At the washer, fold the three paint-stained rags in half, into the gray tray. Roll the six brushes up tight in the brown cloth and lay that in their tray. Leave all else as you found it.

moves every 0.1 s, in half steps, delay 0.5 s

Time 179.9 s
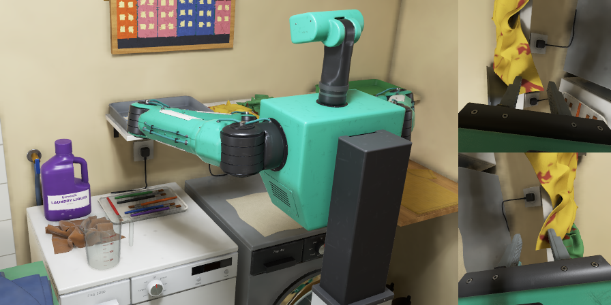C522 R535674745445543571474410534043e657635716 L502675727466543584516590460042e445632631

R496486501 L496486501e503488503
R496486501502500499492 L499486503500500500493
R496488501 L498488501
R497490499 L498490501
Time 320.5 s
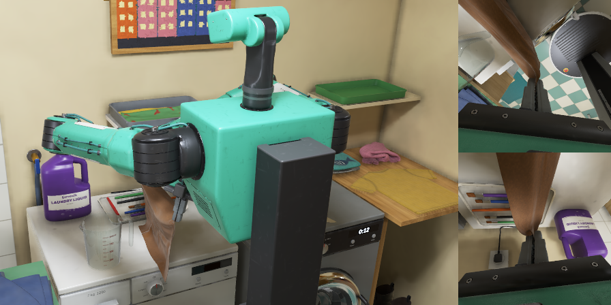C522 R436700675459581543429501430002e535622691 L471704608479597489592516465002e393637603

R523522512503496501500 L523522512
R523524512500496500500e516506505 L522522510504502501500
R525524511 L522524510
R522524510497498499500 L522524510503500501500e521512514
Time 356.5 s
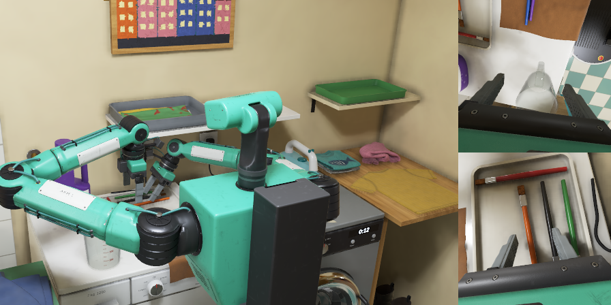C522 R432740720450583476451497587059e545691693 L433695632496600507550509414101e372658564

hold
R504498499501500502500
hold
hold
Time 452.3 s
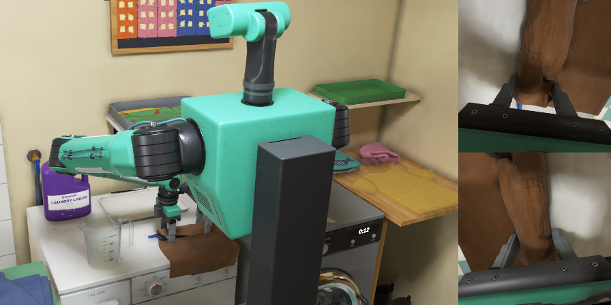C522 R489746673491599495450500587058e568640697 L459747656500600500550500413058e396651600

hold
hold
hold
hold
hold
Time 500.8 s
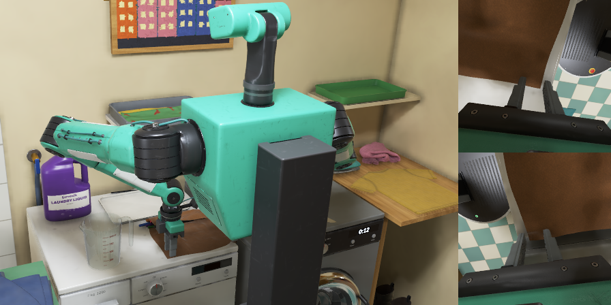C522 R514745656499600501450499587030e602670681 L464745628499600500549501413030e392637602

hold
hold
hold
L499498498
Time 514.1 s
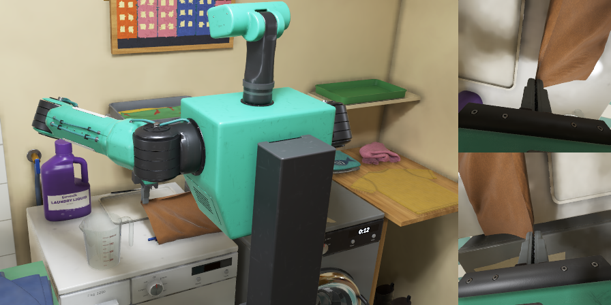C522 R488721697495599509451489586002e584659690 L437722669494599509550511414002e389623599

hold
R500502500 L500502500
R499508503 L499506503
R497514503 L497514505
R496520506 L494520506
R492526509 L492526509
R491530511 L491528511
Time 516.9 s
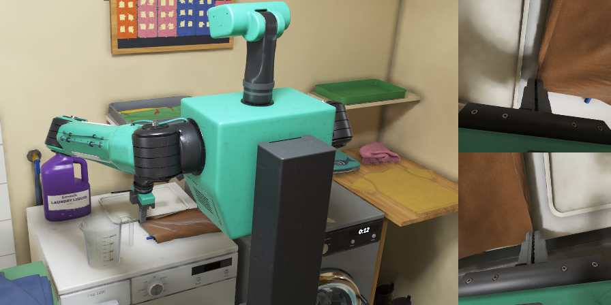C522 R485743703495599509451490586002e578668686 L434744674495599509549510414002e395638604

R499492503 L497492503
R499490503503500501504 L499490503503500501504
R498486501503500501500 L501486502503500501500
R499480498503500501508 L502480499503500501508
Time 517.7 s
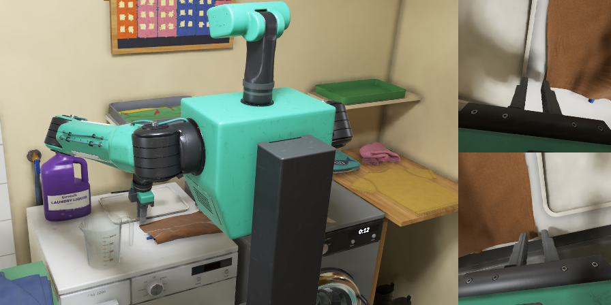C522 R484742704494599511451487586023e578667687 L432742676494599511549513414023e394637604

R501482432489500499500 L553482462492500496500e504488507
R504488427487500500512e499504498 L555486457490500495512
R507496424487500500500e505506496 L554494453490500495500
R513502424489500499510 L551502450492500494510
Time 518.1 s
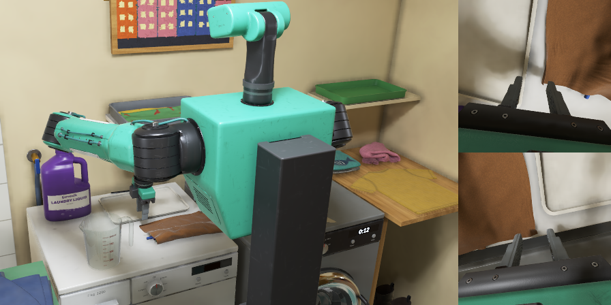C522 R484737703493599512451486586045e579666687 L434737675493599512549514414045e393634603

R517508427489498499500 L549508449492500494500
R517510434492498501504 L542510453492500496504
R511506448494500500500 L533508464495500497500
R507504464496500499500 L522506476
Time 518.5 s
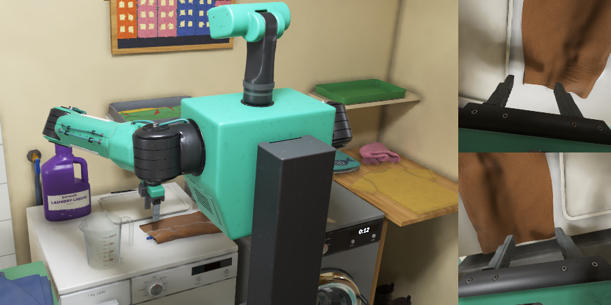C522 R484733690492600505451492587071e580667687 L444733668496600507550508414071e394631604

R503502482 L510502486
hold
hold
hold
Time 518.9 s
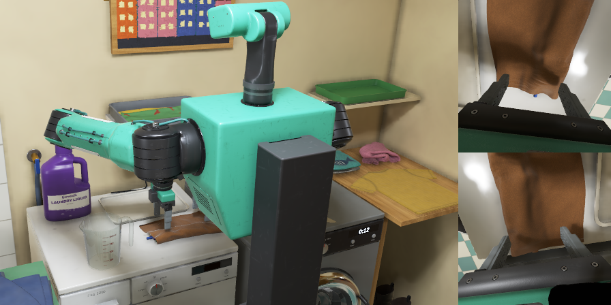C522 R487734675492600498450498587085e583669685 L454735658499600501550502413085e394633605

R501502497 L501502497
R501506497500500500496 L503506497500500500496
R503514497 L503514497
R503520497 L503520497
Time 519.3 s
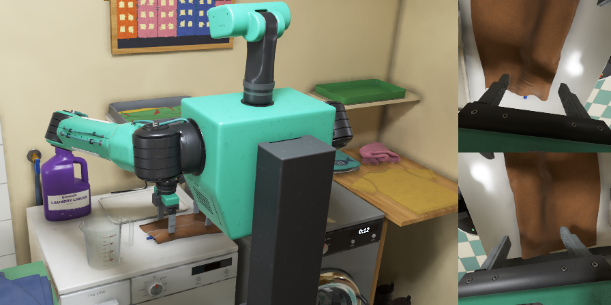C522 R488735670493600496450500587085e583671684 L457736655500600500550501413085e395634605

R504524494 L504524494
R503524495 L504524494
R501522497 L503524495e508512506
R501520497 L501522497
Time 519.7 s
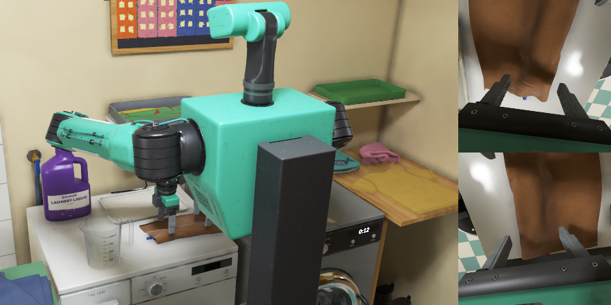C522 R488736670493600496450500587081e583671684 L457737655500600500550500413081e395635605

R501518497 L502518499
R499514498 L501514497
R499510498 L501510496
L499504498
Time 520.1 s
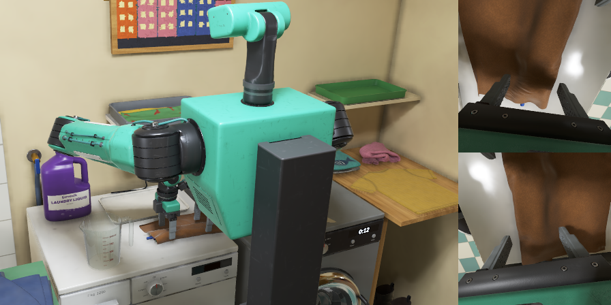C522 R488742670493600496450500587081e584673683 L458742655500600500550500413081e396638605

R501500497
hold
hold
R499498498500500500497 L499500498500500500497
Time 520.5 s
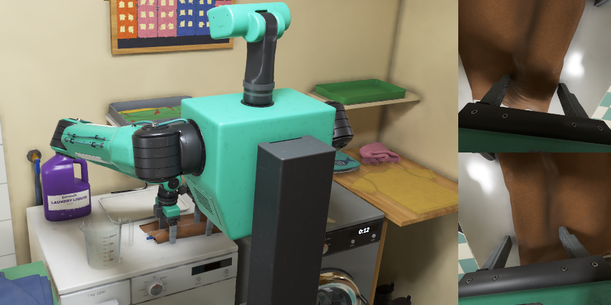C522 R488745670493600496450500587081e583675682 L458746654500600500550500413081e397640606

hold
R499498498500500500497
L501498497500500500496
R501498497500500500497
L501498497500500500497
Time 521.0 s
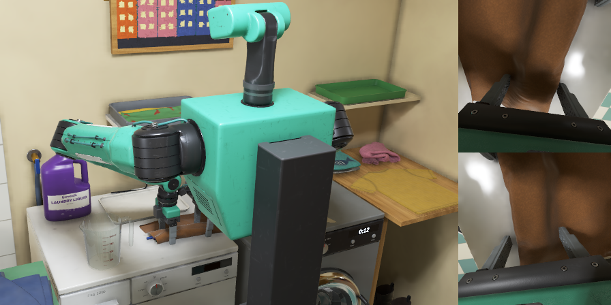C522 R488746670493600496450500587081e583675682 L458747655500600500550500413081e397641606

R501498497500500500497
L499498498500500500497
R499500498500500500497
L499498498500500500497
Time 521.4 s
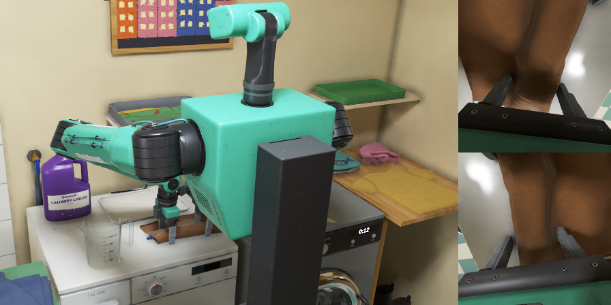C522 R488746670493600496450500587075e583675682 L458747654500600500550500413077e398641606

R501498497500500500497
L501498497500500500497
R501498497500500500497
R499498498 L501498497500500500497
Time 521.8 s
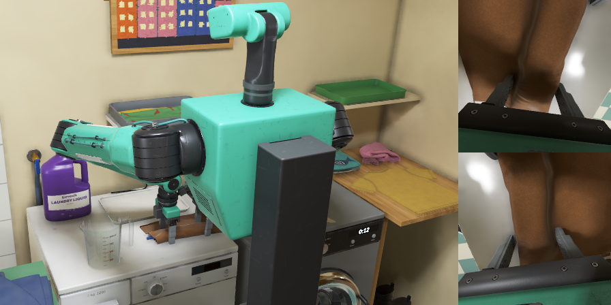C522 R488746670493600496450500587069e583675682 L458747654500600500550500413071e398641606

R499498498500500500497
L499498498500500500497
R500498500500500500497
L500498500502500499497
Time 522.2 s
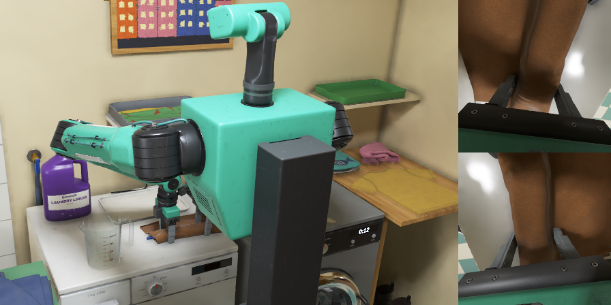C522 R489746670493600496450500587063e583675682 L458747654500600500550500413065e397641606

R501498497500500500497
L501498497500500500497
R501498497502500499497
L501498497500500500497
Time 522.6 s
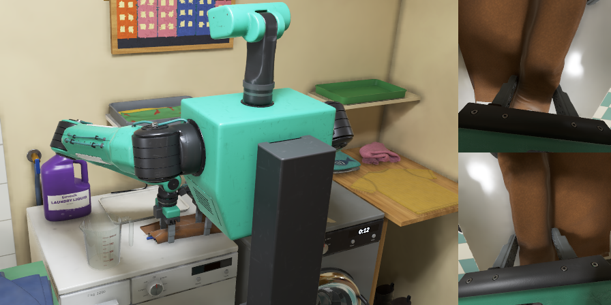C522 R488746670493600495450500587057e583675682 L458747654500600500550500413059e398641606

hold
hold
hold
hold
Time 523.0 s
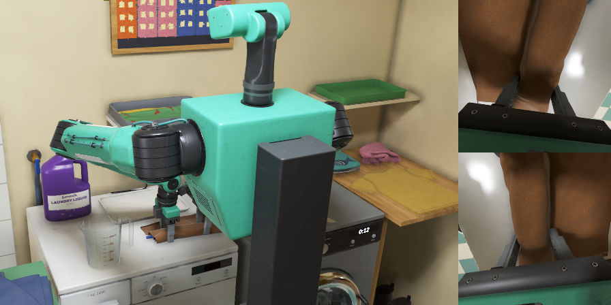C522 R488746670493600495450501587051e583675682 L458747654500600500550500413053e397641606

hold
hold
hold
hold
hold
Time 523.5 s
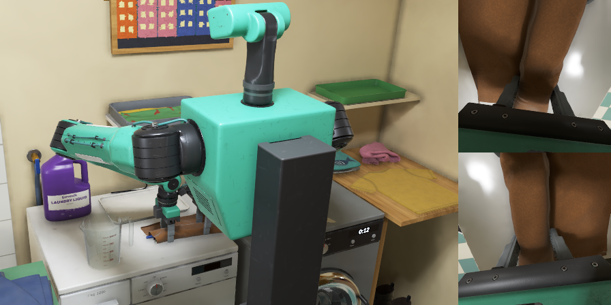C522 R488746670493600496450500587050e583675682 L458747654500600500550500413051e397641606

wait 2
R501498497501500502500 L499498498503500501500
R501496496503500503500 L501496497505500503500
R503492495508500504500 L503492495508500504500
R502490493510500505500 L504488492510498505497
R504488492513500506500 L503488491511498507496
R504486492515500508500 L505486488513500508500
R504484492516500510497 L505486490516500510497
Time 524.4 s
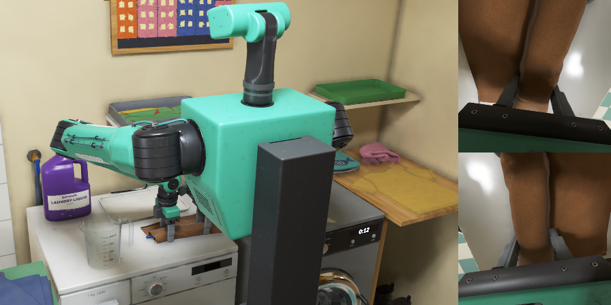C522 R488746670493600496450500587050e583675682 L458747654500600500550500413051e397641606

R504484492516500510496 L505484490516500510500e501490504
R505484490518500511509 L507484489518500509497
R507484489520500510497 L506484487520500510500
R507484489523500512497 L506484486523500512497
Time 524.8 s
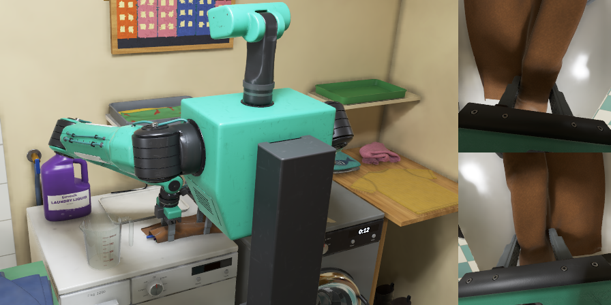C522 R489744669489599503451492587048e586675682 L459745654496600507550508414047e397640605

R505484490523500514497 L506482487523500514500
R505484488523500514500e513504494 L508482487524500515497
R506484487523500512497 L508484487521500514500
R504490492513500508500 L505492490513500506497
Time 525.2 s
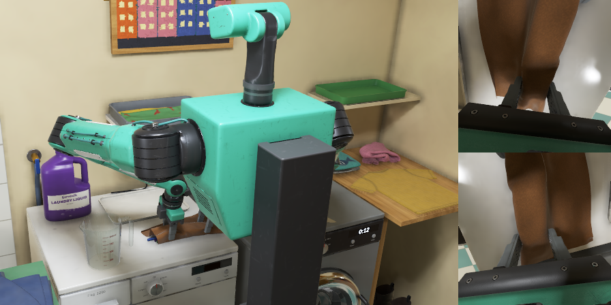C522 R490741667482597515452478585047e589675681 L460742652489598519549522416041e396638606

R501496496505500503497
L499498498500500500497
R499500498500500500497
L500498500500500500497
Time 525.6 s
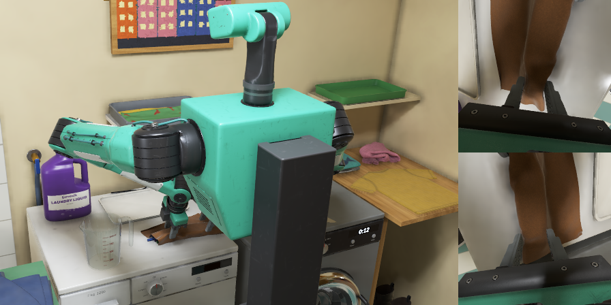C522 R491738665473591531454460579041e592677679 L461738649480591535546541421035e397640606

R501498497500500500497
L501498497
R499498498500500500504 L501498497500500500504
R502498499
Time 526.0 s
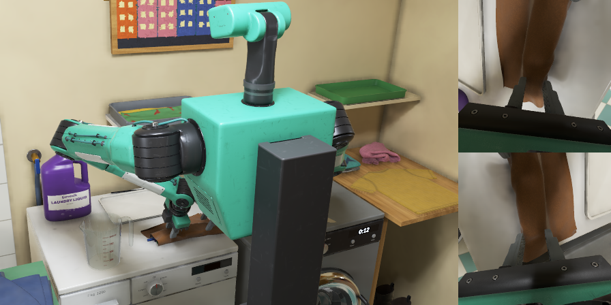C522 R491737664470588536456453577035e593677678 L462737648477589540544546423029e398641606

R504494501498500501504 L500494500497500499511
R508490504496500499500 L501490502494500496500
R512486505493498498505 L503488503492500494513
R518486509491498497500 L506490506487502494500
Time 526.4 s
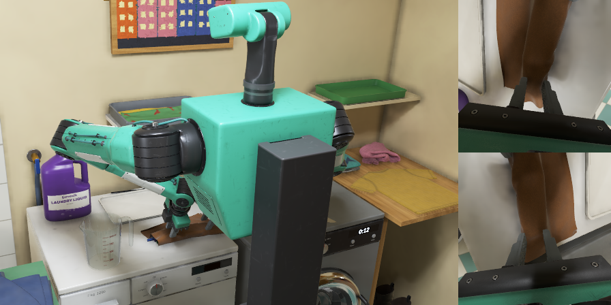C522 R491737664469588536456453577029e593677678 L462737649477589540544546423026e398641606

R523486514487498498504 L509492510482502491512
R531488517485498499500 L516496516480502490500
R536492522485498500504 L521500520477504488509
R537496524485498500500 L524504522475504487500
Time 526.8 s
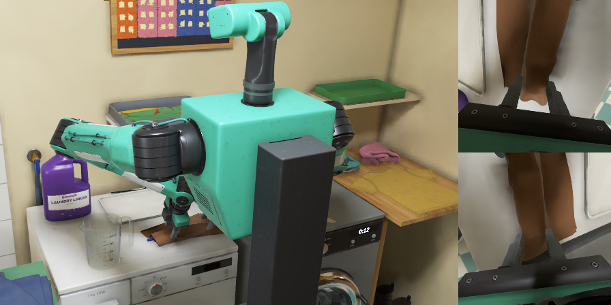C522 R492736665470589535456455577037e595676679 L462736649478590538545544422041e397640606

R538496526485496500506 L524508522475502487505
R535498524484496501500 L521512519477502486500
R531500524484498501504 L518516515481502487500
R525500519485498500500 L512522511484502490500
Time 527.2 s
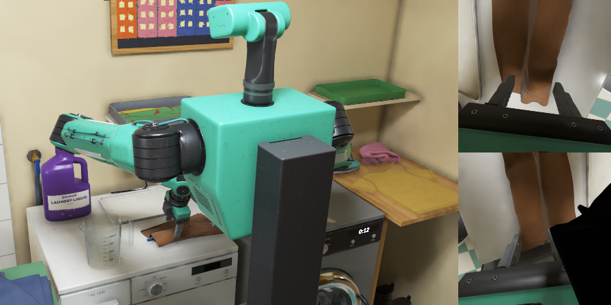C522 R497733668471592526454462581046e601671681 L464735652484595527546531417066e398637607

R517500513490498501500 L508524506489500493500e518518511
R511500507494498500500 L504524501494500496500
R505500503496500499500 L501524497497500499500
R502498499498500501500 L501522497
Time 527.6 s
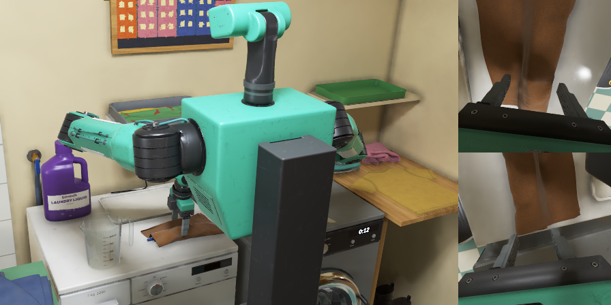C522 R505733674470594515452472583056e611664681 L469737657494599510547511412080e402637611

R499498498 L499516498
L499512498
L499508496
hold
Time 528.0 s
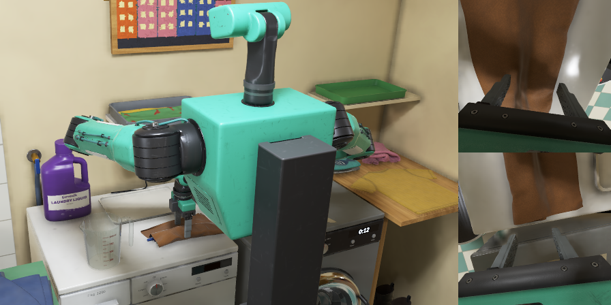C522 R509733677469595506451478585060e616661680 L471742659500600501546501411080e405640612

L499500498
hold
hold
hold
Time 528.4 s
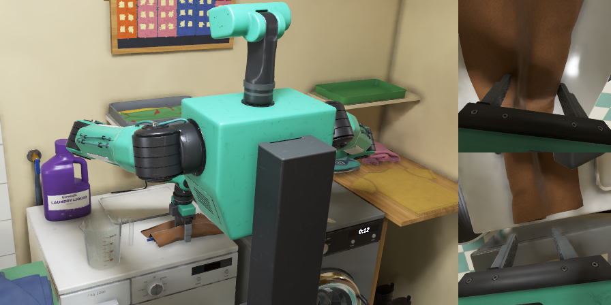C522 R509733678469595505452479585060e617660680 L471746659500600500546500411080e406643613

hold
L499500496
L501502496
L501502496503500501500
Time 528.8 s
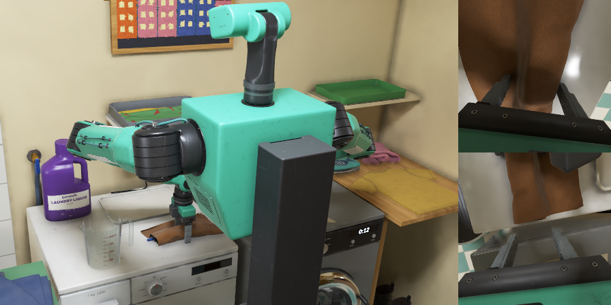C522 R509733678469595505452479585060e617660680 L471747659500600500546500411080e406644613

L501502496
L499498498500500500500
hold
hold
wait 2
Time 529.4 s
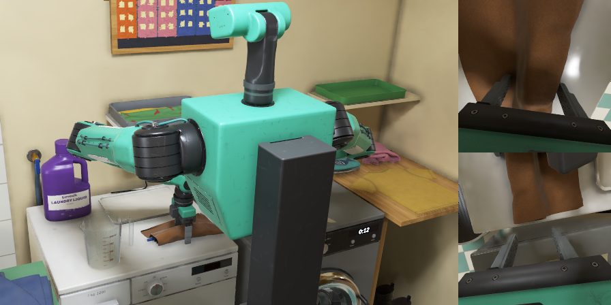C522 R509733678469595505452479585060e617660680 L471748658500600501546501411080e406644613

hold
L499498496500500500497
hold
L499498498502500499497
hold
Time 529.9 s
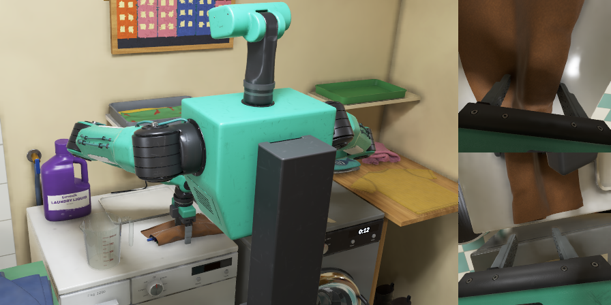C522 R509733678469595505452479585060e617660680 L471748658499600501546501411080e406644613

L499500496500500500497
hold
L499498498500500500497
hold
L499498498500500500497
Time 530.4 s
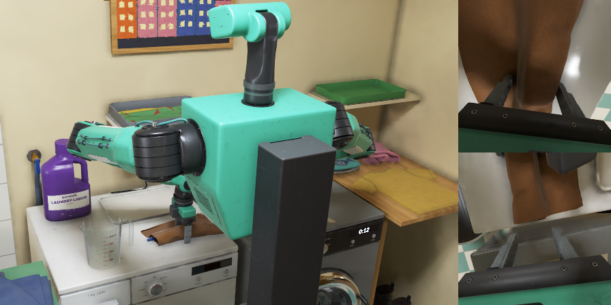C522 R509733678469595505452479585060e617660680 L471748658500600501546501411074e406644613

hold
L501498497500500500497
hold
L499498496500500500497
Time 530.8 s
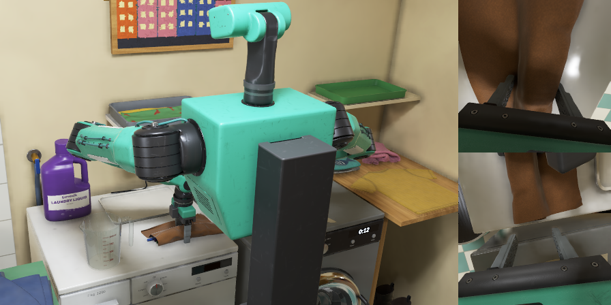C522 R509733678469595505452479585060e617660680 L471748658500600501547501411068e406644612

hold
L499500496500500500497
L499500498
L499498498502500499497
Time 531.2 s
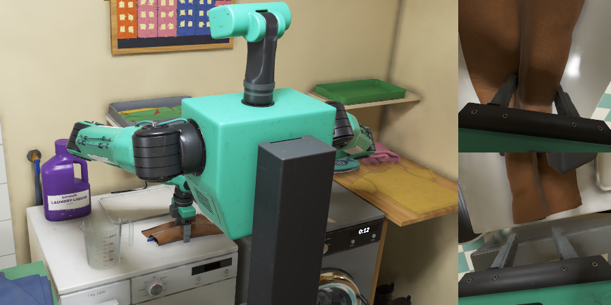C522 R509733678469595505452479585060e617660680 L471748658500600501547501411062e406644613

hold
L499498498500500500497
hold
L501500497500500500497
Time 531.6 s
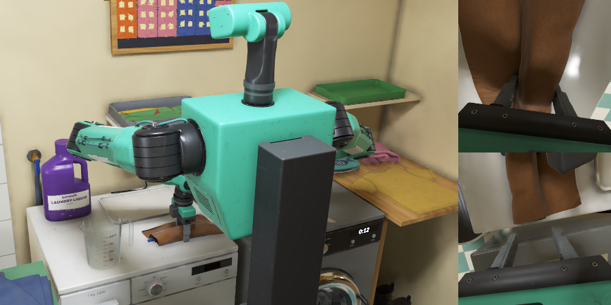C522 R509733678469595505452479585060e617660680 L471748658499600501547501411056e406644613

hold
L499498496500500500497
L499498496
L499498496500500500497
